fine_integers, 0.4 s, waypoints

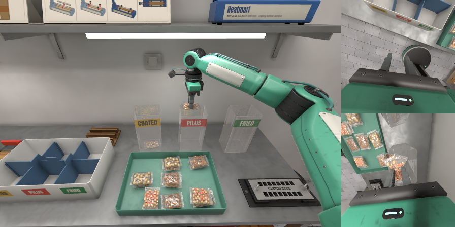R 686 -191 1102, 0 0 -100, 99 -12 0, 19. L 329 471 1125, 15 0 -99, 2 -100 0, 36. Base. Head -9 34. Camera 142 -12 1439, 81 -12 -57, -15 -99 0
68634,-19139,110235,23459,20886,-74,1928,32897,47080,112523,31309,279,2288,3560,0,0,0,-1505,6005

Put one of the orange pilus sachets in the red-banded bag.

69515,-21447,110068,23501,20740,-7,1883,32882,47119,112523,31318,280,2293,3560,8,-2,-3,-1499,6005
